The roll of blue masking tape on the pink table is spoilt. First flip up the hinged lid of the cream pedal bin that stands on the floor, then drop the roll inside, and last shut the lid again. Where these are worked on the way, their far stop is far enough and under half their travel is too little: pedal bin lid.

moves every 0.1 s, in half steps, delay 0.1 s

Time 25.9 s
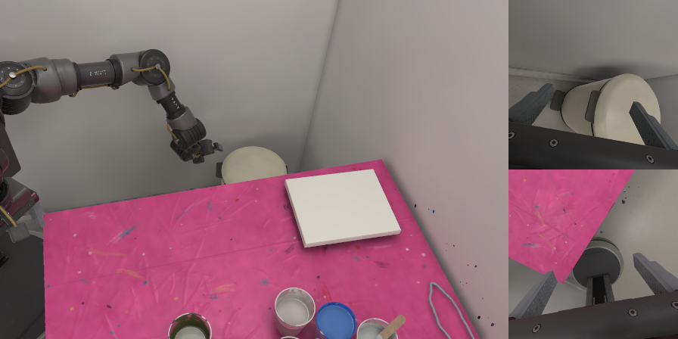C550 R409700367500600500450500413110e335628364 L485848558528577558592462506110e443740541

done
